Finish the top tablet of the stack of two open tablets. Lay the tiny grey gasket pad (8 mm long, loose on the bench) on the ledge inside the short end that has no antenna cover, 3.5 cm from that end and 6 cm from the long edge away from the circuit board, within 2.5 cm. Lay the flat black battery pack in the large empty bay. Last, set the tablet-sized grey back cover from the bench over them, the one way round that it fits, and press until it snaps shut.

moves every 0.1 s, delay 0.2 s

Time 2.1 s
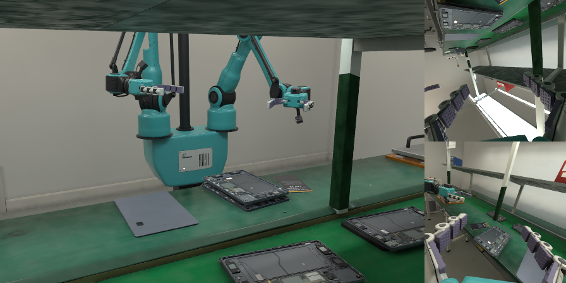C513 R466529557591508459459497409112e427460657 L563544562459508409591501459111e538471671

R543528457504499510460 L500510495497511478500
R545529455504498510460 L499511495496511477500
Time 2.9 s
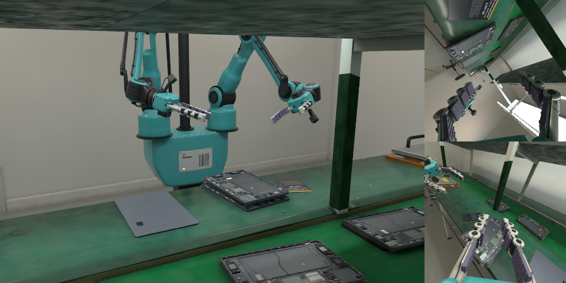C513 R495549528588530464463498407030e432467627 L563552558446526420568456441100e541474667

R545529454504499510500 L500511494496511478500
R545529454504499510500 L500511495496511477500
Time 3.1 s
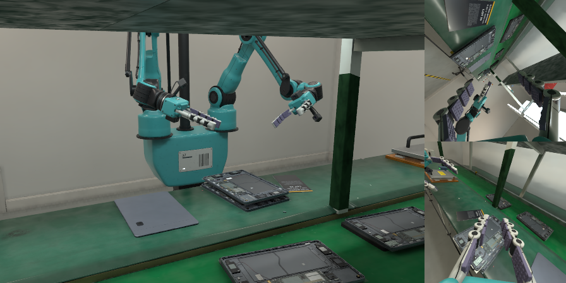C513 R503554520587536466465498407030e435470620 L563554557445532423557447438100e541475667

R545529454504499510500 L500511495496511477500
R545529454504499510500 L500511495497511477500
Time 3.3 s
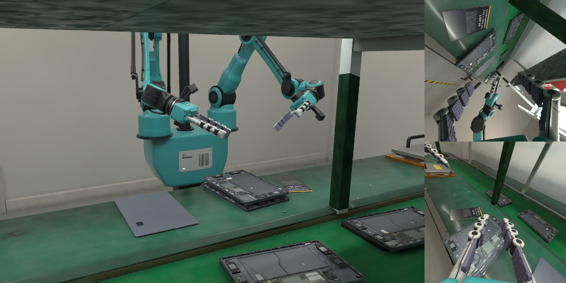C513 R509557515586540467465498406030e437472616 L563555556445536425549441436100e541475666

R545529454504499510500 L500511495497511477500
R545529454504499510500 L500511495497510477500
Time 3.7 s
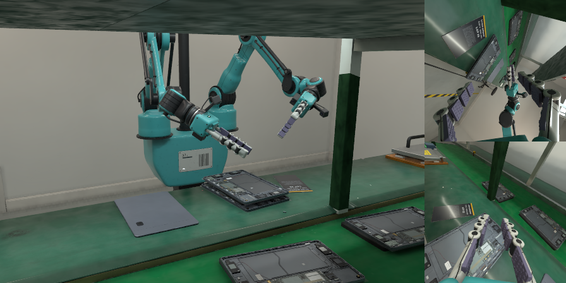C513 R524567500581551471467499406030e446483604 L563559554446547430524429434100e540475665

R544529455504499510500 L500511494497511477500
R539531461503499509500 L501511494497511477500
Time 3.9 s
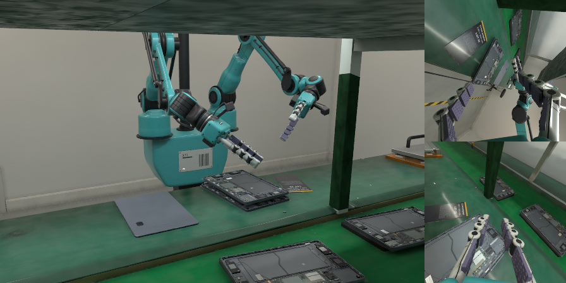C513 R531572492578556473468499405030e450491598 L563561553449553432510425434100e539475665

R531532468502499507500 L500510495497510478500
R520528480 L500507496497508482500
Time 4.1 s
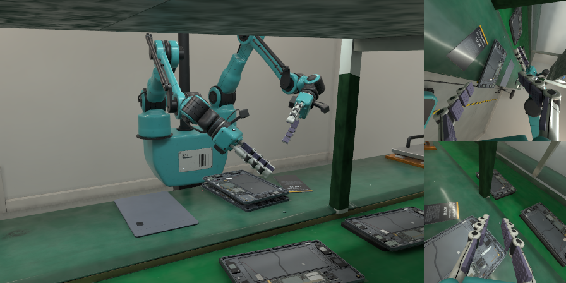C513 R539577485575561476469500405030e455500592 L564563552452558434496424436100e538475664

R510523489 L500505498498506487500
R503514496 L500502499499504492500
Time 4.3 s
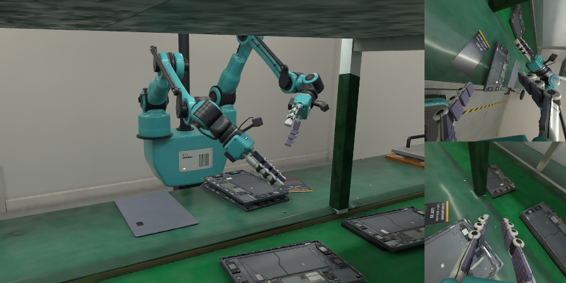C513 R545583479572565478470500404030e459511587 L564566551456563436482424437100e537474664

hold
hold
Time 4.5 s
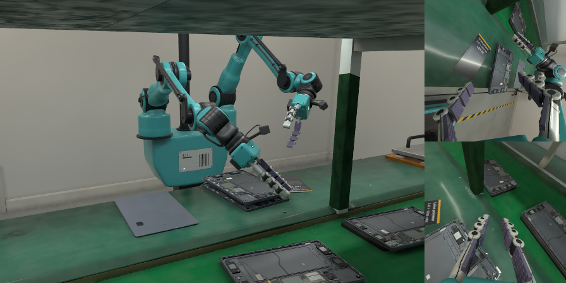C513 R547587476572566478471500404030e461518585 L564567550459566437473425439100e536474664

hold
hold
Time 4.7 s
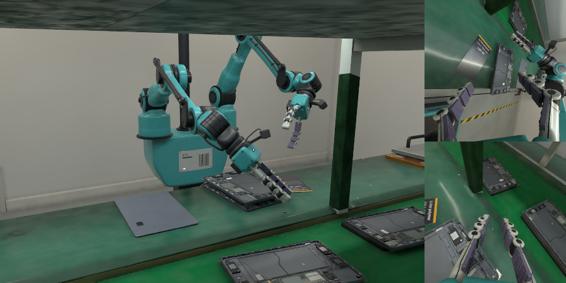C513 R548589476572566478471500404030e461519584 L564567550460567438470426440100e536474663

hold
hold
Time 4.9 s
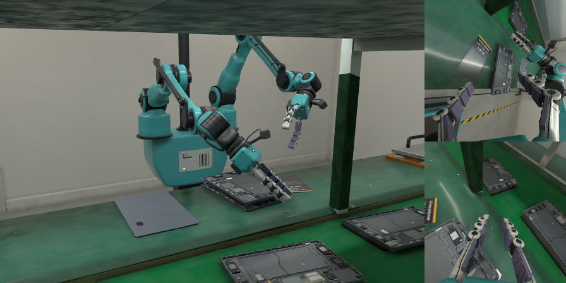C513 R548589476572566478470500404030e461519584 L564567550460567438469426440100e536474663

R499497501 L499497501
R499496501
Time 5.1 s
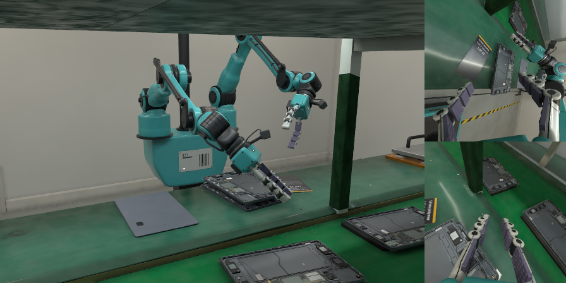C513 R548589476572566478470500404030e461519584 L564567550460567438469426440100e536474663

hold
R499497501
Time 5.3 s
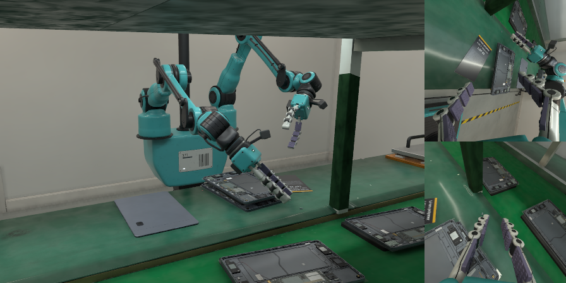C513 R548589476572566478470500404030e461519584 L564567550460567438469426440100e536474663

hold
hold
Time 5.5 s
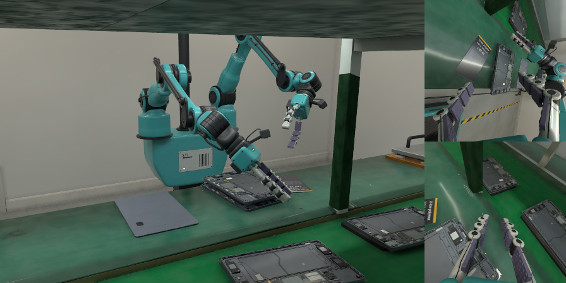C513 R547589476572566478470500405030e461519585 L564567550460567438469426440100e536474664

R505498504500499501486
R513499507500497501500
R524501512500495500500
R531504514500493500500
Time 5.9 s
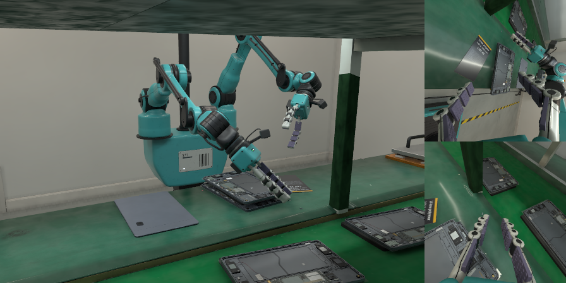C513 R548589476571567478471500404030e462519585 L564567550460567438469426440100e536474664

R530509514500493500500
R523514511500494500500
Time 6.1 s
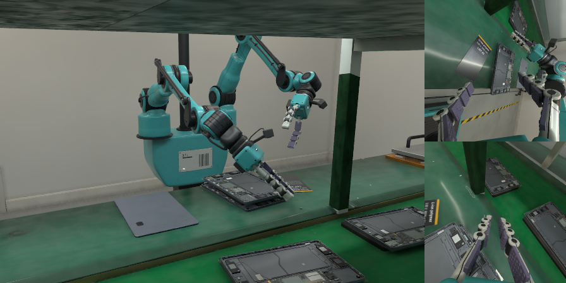C513 R551589477572567480473500404016e463520585 L564567550460567438469426440100e536474664

R514517508
R506518504
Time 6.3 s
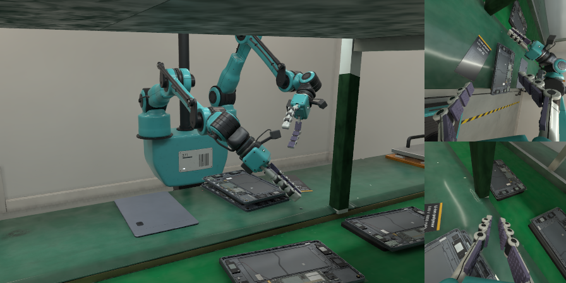C513 R556591480572567483477500403016e465523585 L564567550460567438469426440100e536474664

R501514502
R499509501
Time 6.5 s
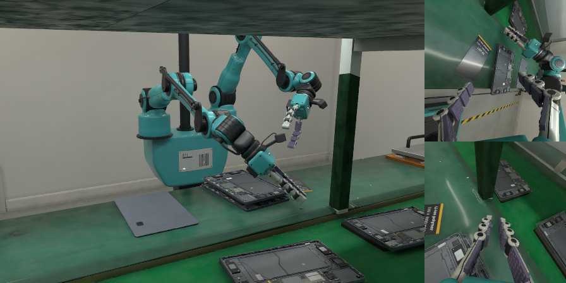C513 R560594481573567485480500402016e467528584 L564567550460567438469426440100e536474664

R499504501
hold
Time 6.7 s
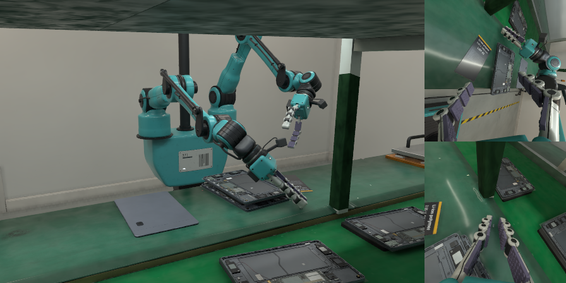C513 R560597481573567485480500402016e467529584 L564567550460567438469426440100e536474664

hold
R499499501500500500492
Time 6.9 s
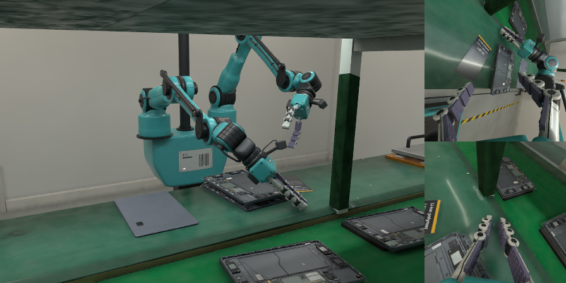C513 R560598481573567485480500402016e467529584 L564567550460567438469426440100e536474664

R500499501500500500492
R500499501500500500493
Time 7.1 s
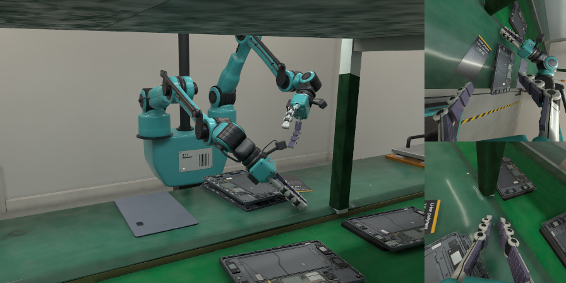C513 R560598481573567485480500402016e467530584 L564567550460567438469426440100e536474664

R500499501500500500494
hold
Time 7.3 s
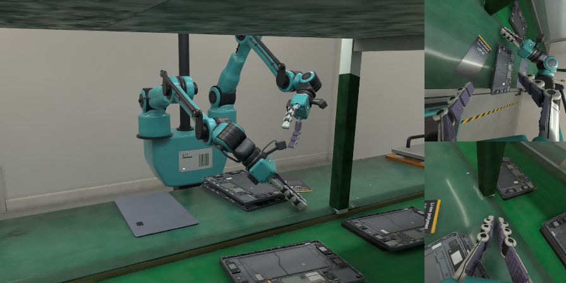C513 R560598481573567485480500402006e467530584 L564567550460567438469426440100e536474664

hold
hold
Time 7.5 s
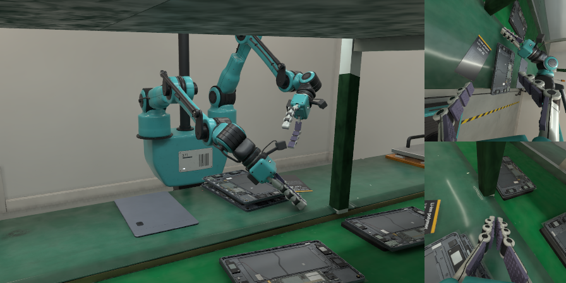C513 R560598481573567485480500402003e467530584 L564567550460567438469426440100e536474664

hold
R499491501 L500500500499501497500
R499484501 L500502499499502494500
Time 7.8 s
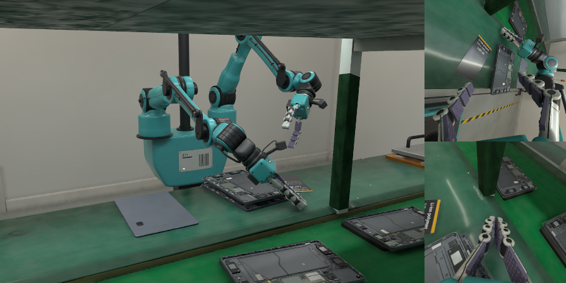C513 R560598481573567485480500402003e467530584 L564567550460567438469426440100e536474664

R497472503 L500505498498505489500
R494464507500502500500 L499507496497508484500
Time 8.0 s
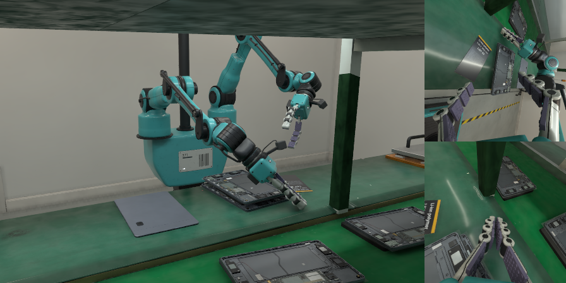C513 R560597481573567485480500402003e467529584 L564567550461567438468426441100e536474664

R486466518500505500500 L500509495497509480500
R478474529500508500500 L500509494497510478500
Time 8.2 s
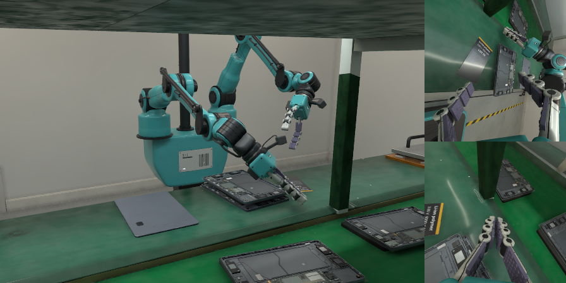C513 R560593482573567485480500402003e467527584 L564568550463569438462428442100e535474663

R468485542500511500500 L500509495497510478500
R462492550500513500500 L500509495497510478500
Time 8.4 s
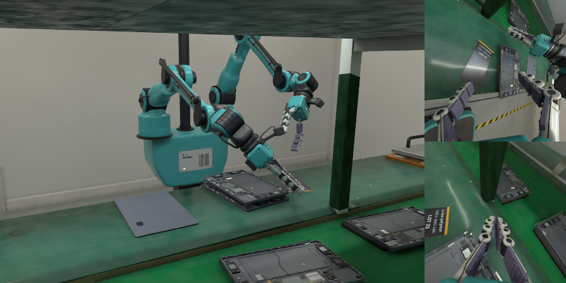C513 R557588484573567483477500403003e466519586 L564570549468572439451432446100e534474663

R458497555501514501500 L501510495496510478500
R457498556501514501500 L501510494496510477500
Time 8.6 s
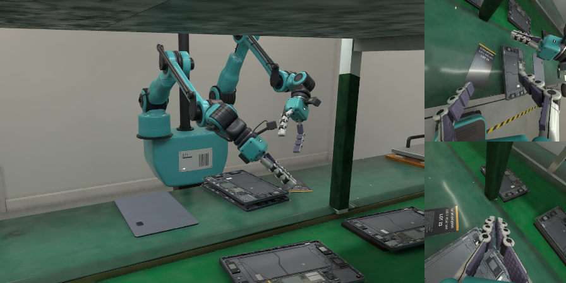C513 R552585491572566478471500404003e463507591 L564572548473575439440438450100e533473663

R457499556501514501500 L501510494496511477500
R457499556501514501500 L501509494497511477500
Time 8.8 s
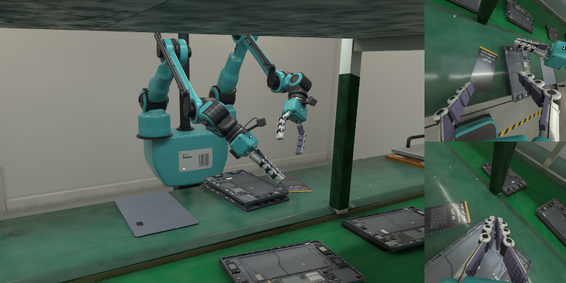C513 R544585502569566471461500408003e459491601 L565575546481577439427447457100e531473662

R457500556501515501500 L501509494497510478500
R458499556501515500500 L500509494497510478500
